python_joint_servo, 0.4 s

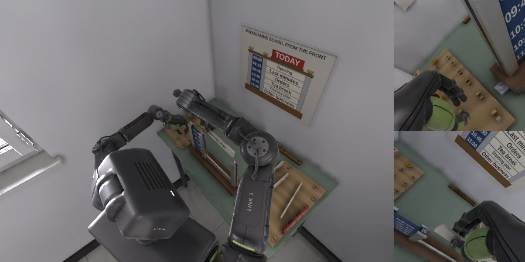R joints 114 -11 -93 70 86 -95 97, 469 139 289, -13 4 -99, 94 -31 -13, 2, tips 15 38 124, 24 55 125, 6 55 126, -10 42 56, -22 41 51. L joints 44 61 -41 83 81 -59 -20, 542 381 67, 0 0 -100, -86 50 0, 16, tips 15 -31 124, 23 -62 126, 6 -62 126, -10 -40 66, -21 -39 59. Torso joints 350. Base. Camera -9 -232 939, 50 46 -73, 57 -81 -12
right.servo_j([1.996, -0.192, -1.631, 1.215, 1.503, -1.656, 1.686])
right.gripper.move(0.002)
right.move_thumb(0.015, 0.038, 0.124)
right.move_index(0.024, 0.055, 0.125)
right.move_middle(0.006, 0.055, 0.126)
right.move_ring(-0.010, 0.042, 0.056)
right.move_little(-0.022, 0.041, 0.051)
left.servo_j([0.774, 1.059, -0.720, 1.456, 1.409, -1.028, -0.356])
left.gripper.move(0.016)
left.move_thumb(0.015, -0.031, 0.124)
left.move_index(0.023, -0.062, 0.126)
left.move_middle(0.006, -0.062, 0.126)
left.move_ring(-0.010, -0.040, 0.066)
left.move_little(-0.021, -0.039, 0.059)
torso.move(0.350)
base.move(0.000, 0.000, 0.000)

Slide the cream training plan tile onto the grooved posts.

right.servo_j([1.964, -0.199, -1.650, 1.235, 1.477, -1.635, 1.721])
right.gripper.move(0.000)
right.move_thumb(0.016, 0.050, 0.120)
right.move_index(0.022, 0.050, 0.123)
right.move_middle(0.006, 0.050, 0.123)
right.move_ring(-0.011, 0.042, 0.056)
right.move_little(-0.021, 0.041, 0.051)
left.servo_j([0.774, 1.060, -0.719, 1.456, 1.410, -1.028, -0.357])
left.gripper.move(0.017)
left.move_middle(0.006, -0.063, 0.126)
